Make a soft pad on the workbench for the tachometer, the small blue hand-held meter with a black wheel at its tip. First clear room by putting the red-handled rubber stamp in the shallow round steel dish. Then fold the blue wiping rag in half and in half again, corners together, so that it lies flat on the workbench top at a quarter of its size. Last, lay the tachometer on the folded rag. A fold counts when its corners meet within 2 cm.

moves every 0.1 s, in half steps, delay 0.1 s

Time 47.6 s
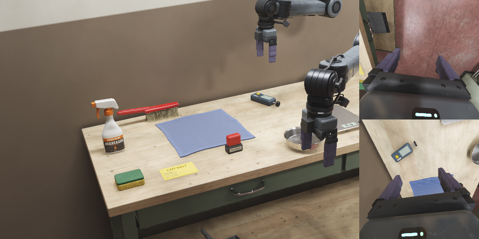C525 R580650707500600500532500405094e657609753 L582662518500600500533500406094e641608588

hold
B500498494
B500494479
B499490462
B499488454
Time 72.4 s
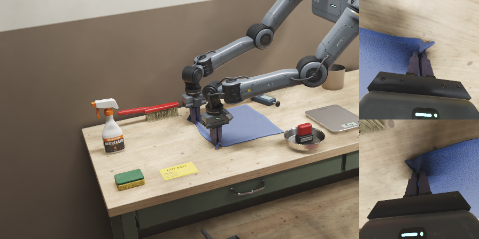C525 R500710688500600500593500536009e577630726 L519710637500600500407500463009e606637622

L508506501499500498497
hold
hold
R507492505501500502500 L508496501501500502500
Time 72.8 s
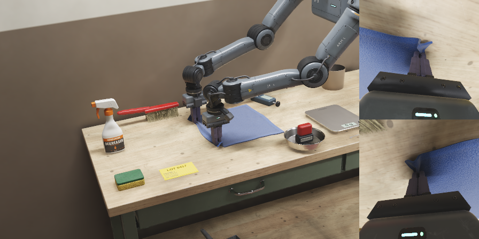C525 R500710689500600500593501536006e578631727 L519709637500600499407499463005e606637622

R509476505498500504500 L511480501498500504500
R515452506495500509504 L518454503495500509506
R523428509494500515500 L522428508494500515500
R545424517494500518500 L545426515492500519500
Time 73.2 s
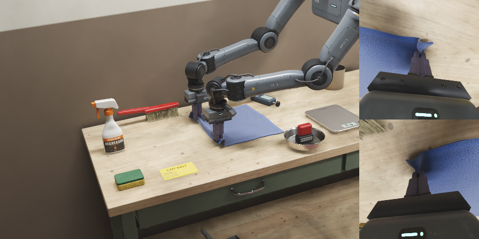C525 R502704689495600498593505536006e583636729 L521704637495600498407495463005e611641622

R569432524492500522500 L569434521492500522500
R584444530492500522500 L584444527492500522500
R588456532492500519500 L588454529492500519500
R592478533496500511500 L592478533
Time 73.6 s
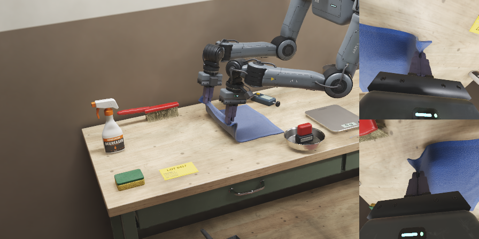C525 R516688694479597492591522536006e606648732 L535689642479598492409478464005e630649620

R597504534500500500500 L597506534
R593532532504500492500 L593534532502500490500
R585552529507500484500 L581552527506500482500
R568562527510500474500 L566560527510500474500
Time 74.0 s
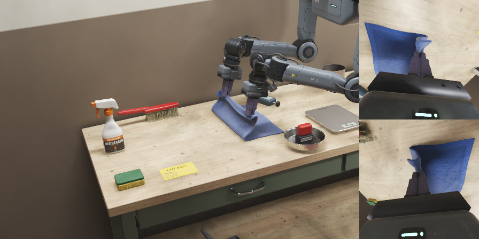C525 R537688702477597491590525535006e629653735 L556689649477597491410476465005e646652615

R555562523513502469500 L553562521512500470500
R537548514511500473500 L537548514508500475500
R522530508506500482500 L523530509505500483500
R510514502504500492500 L510514502504500492500
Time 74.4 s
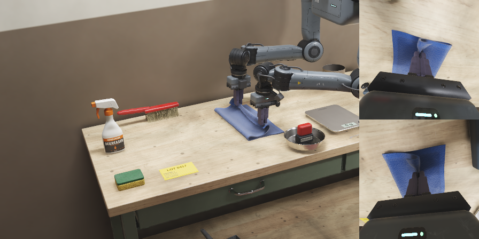C525 R549701707497600499593503536006e633652733 L568702654497600499407497464005e654653626

R503504500
hold
hold
hold
hold
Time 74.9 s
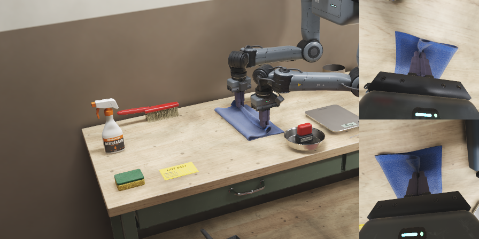C525 R551703707500600501593499537006e633652733 L569703654500600501407500464005e654653628

R498500501
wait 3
R508504504 L507504502
R515508506 L511508504
R516510507 L515508506
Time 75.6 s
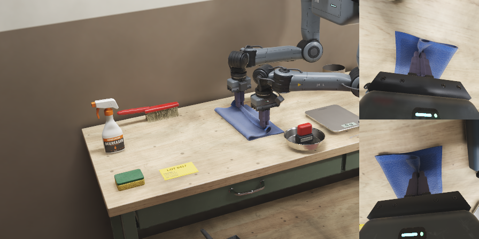C525 R551703707500600501593500537006e633652733 L569704655500600501407500464005e654653628

R512510506500500500539 L514506504500500500540
R508506504 L507504502
hold
hold
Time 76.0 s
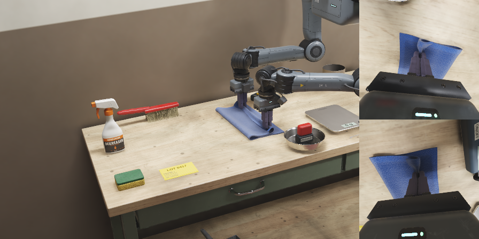C525 R554705708500600500593500537009e636653735 L572705656500600501407500464012e656653627

hold
hold
hold
hold
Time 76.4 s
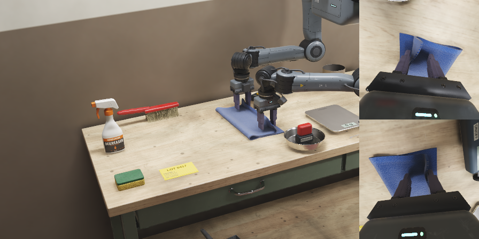C525 R554705708500600501593500537045e636653735 L572705655500600501407500464045e656653627

hold
hold
R511502504 L512502506
R525504508 L524504511
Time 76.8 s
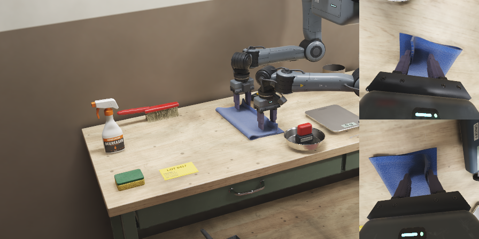C525 R554705708500600501593499537045e636653735 L572705655500600501407500464045e656653627

R542504517 L541504516
R549496519497500503500 L548498518497500503500
R540472514494500512500 L538474515493500511500
R522448508492504522500 L525450503492500519500
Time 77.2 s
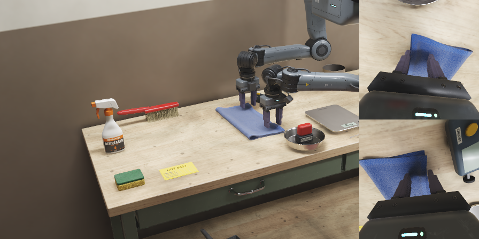C525 R562705712499600500593501536045e645652736 L580705659499600500407499464045e662653623

R497448503491522520500 L517438473492500519500
R479460499490544516500 L514440442496500514500
R470476498485560517500 L511454419500500503500
R473490502481568521497 L514468406502500493500
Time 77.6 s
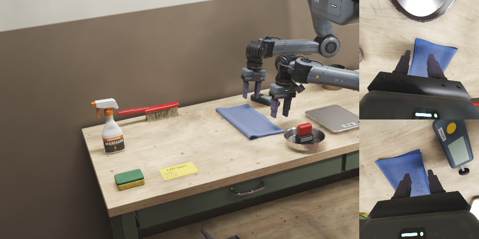C525 R562695712484599495597517519045e653651741 L584693653486599494408485464045e668651612

R473498504477570516500 L517476404504500489500
R470500501477570506500 L517478401504500489500
R467500494476570499500 L516476394502500490500
R466500497478570495500 L516476396502500490500
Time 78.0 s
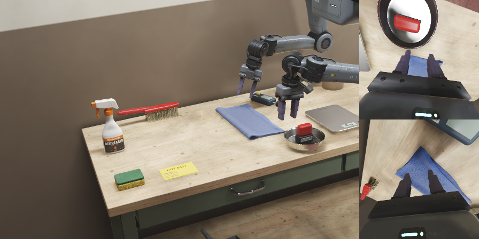C525 R556693713470595492590525464045e651650759 L588686632492600498407492464045e679649627

R470500498480568491500 L515478408502500490500
R475502497481568487500 L512482420501498492500
R480504498483566483500 L510486443501500494500
R484508500486558480500 L506492467502500496500
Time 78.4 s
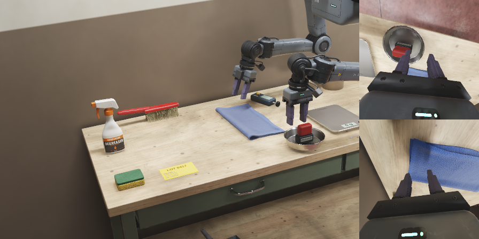C525 R549694712473596492559510420042e647651752 L591681611499600500407499463045e675649639

R482524500496534483500 L503498485
R479540496503512482500
R487540500510502474500
R496530501512498470500
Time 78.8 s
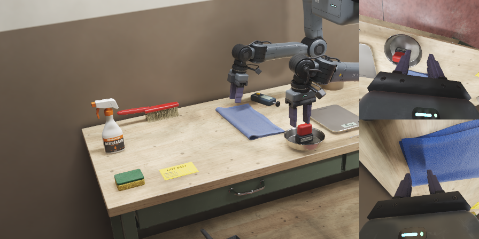C525 R545699712485599494534500406042e639653744 L592680607500600501407501463045e672649640

R500514500506498479500
R502504499
R503502500502500499500
hold
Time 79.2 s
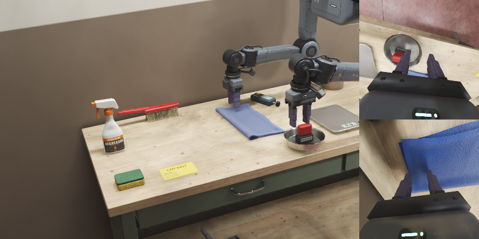C525 R545703711500600499534499406042e631653740 L592680607500600501407501463045e672649640

hold
R498510501
R497522503
R497524503
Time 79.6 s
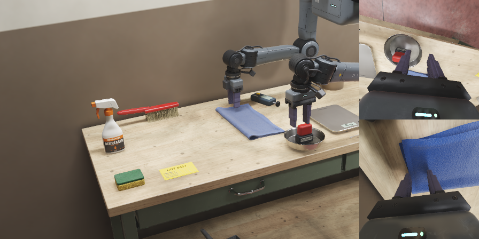C525 R545704712500600500534500406042e630653741 L592680607500600501407501463045e672649640

R498522501
R500516500
R500510500
R500504500500498500497
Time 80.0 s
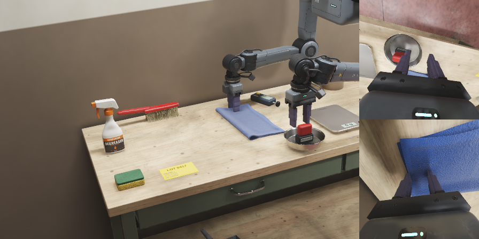C525 R544709712500600500534500406042e630653741 L592680607500600501407501463045e672649640

hold
hold
hold
hold
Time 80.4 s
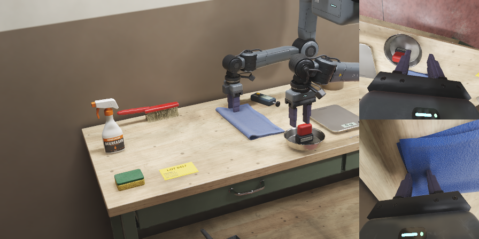C525 R544709712500600500535500406039e630653741 L592680607500600501407501463045e672649640

hold
R504504499500502500490
R506504495500502500490
R506504495500500500490 L500500500
R505504493500500500490
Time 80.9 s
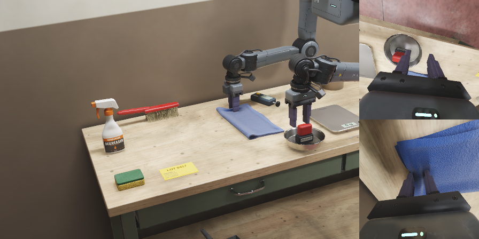C525 R545709712500600500534500406029e630653741 L592680607500600501407501463045e672649640

R505504493500500500490
R505504493500500500491
R505504493500500500496
R506504492
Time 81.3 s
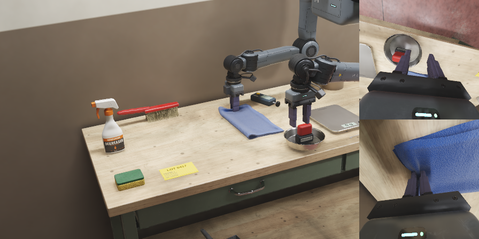C525 R545709710500600500534500406011e631653742 L592680607500600501407501463045e672649640

R505504491499500498496
R504504492
hold
hold
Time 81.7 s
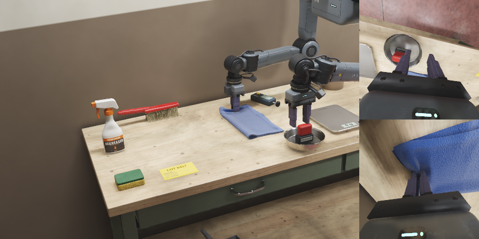C525 R546709709500600500534500406009e631653741 L592680607500600501407501463045e672649640

R503504497
hold
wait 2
R505492496
R505476493500500500500
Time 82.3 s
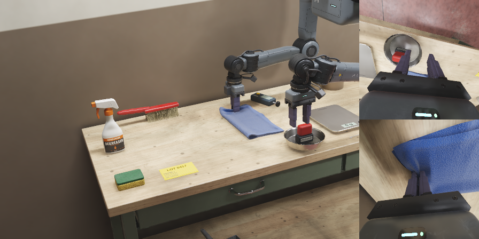C525 R546709709500600500534500406009e631653741 L592680607500600501407501463045e672649640

R506452485500502500500
R508432475500504500500
R516428453500508500500
R522432433502510499500e490500475
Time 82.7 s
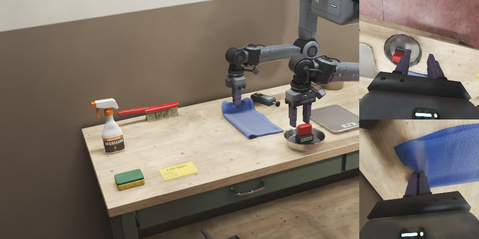C525 R548697704500600500532500405009e631653741 L592680607500600501407501463045e672649640

R528444420502508499500e488498469
R530458411500508500500
R533482408500508500500
R532506407
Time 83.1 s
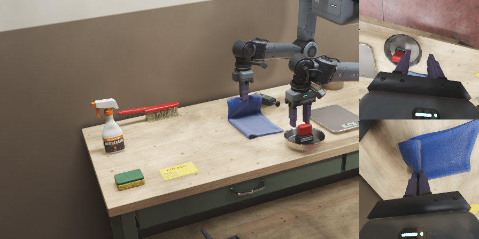C525 R554686686500600501525501403009e628653736 L592680607500600501407501463045e672649640

R532528412499502498500
R528542423
R523552437
R518552449
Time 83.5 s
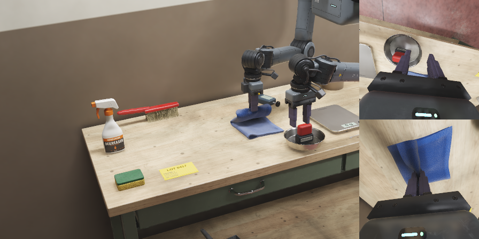C525 R561693668500600501524501403009e624652732 L592680607500600501407501463045e672649640

R513540466
R508526481
R504512492
R500502497
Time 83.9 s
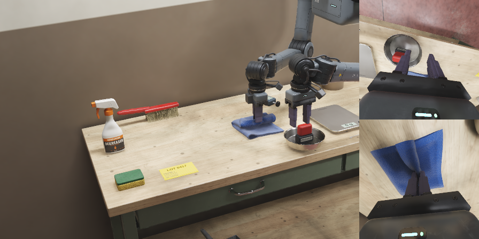C525 R563701661500600501524500403009e622651729 L592680607500600501407501463045e672649640

hold
hold
R502504490
R508506481
R508506475
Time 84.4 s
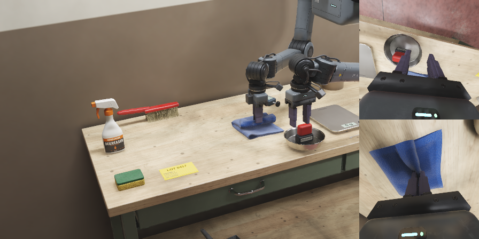C525 R564701660500600500524500403009e622651729 L592680607500600501407501463045e672649640

R508506478500500500540
R504504486500500500540
R502502496500500500540
R500500500498500501540
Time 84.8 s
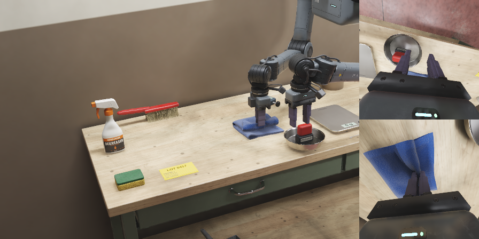C525 R565702656500600501524501403009e621651727 L592680607500600501407501463045e672649640

R500500500498500501539
hold
hold
hold
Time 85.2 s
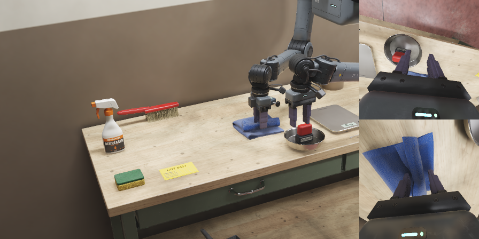C525 R565702656499600500524500403050e621651727 L592680607500600501407501463045e672649640

hold
hold
hold
R503502487496500501500
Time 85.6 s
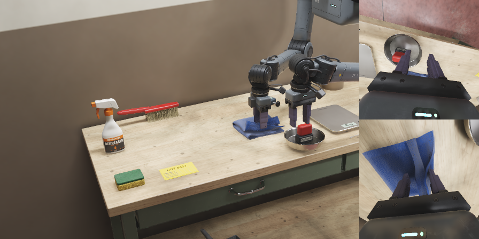C525 R565703656500600500524500403050e621651727 L592680607500600501407501463045e672649640

R506504472489500506500
R513500459480500514500
R518488452475500517500
R513462466482500512500
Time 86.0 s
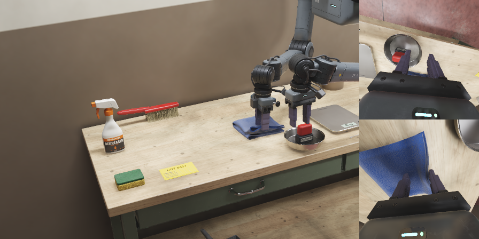C525 R567703650494599492524493403050e623651728 L592680607500600501407501463045e672649640

R506438488491502505503
R505438525497514500500
R509454562502526496506
R513478592505532493500
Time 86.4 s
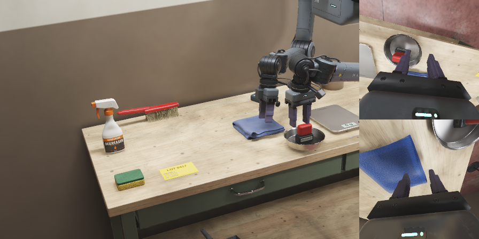C525 R569692648488598483520486403050e625652732 L592680606500600501407501463045e672649640

R514496602504536492503
R514504605504540492500
R515504607504540492503
R514502605505538493500
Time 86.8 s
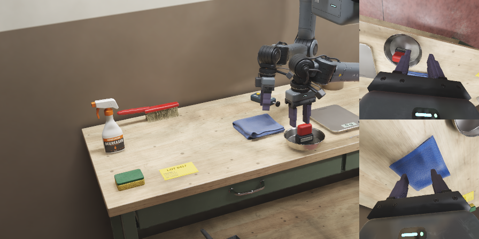C525 R572689669490599489492488401059e632653745 L592680607500600501407501463045e672649640

R515502607505538493504
R514504605504540492500e555488548
R515504604504540492503e558486540
R515502604505540493500
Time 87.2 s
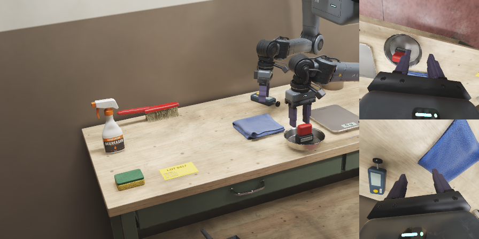C525 R575689693493600494462491408066e643651758 L592680607500600501407501463045e672649640

R514502605505538493503
R514502605504538492500
R515504601504538492500
R511510586503534495500
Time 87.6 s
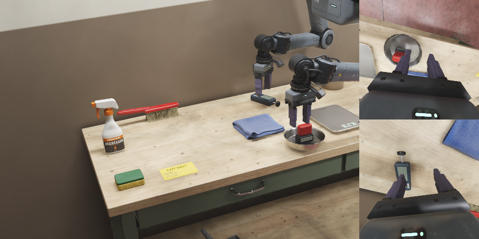C525 R578690717497600498436497423072e656647764 L592680607500600501407501463045e672649640

R509516568505526496500
R505522537503514497500
R501524514502504499503
R501516502
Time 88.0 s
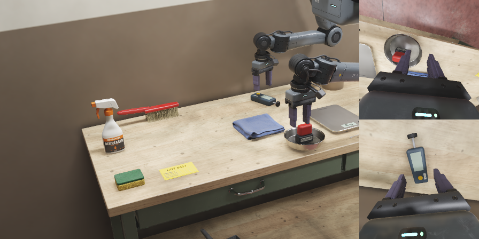C525 R580693732501600500422500437072e664645763 L592680607500600501407501463045e672649640

R500506500
hold
hold
hold
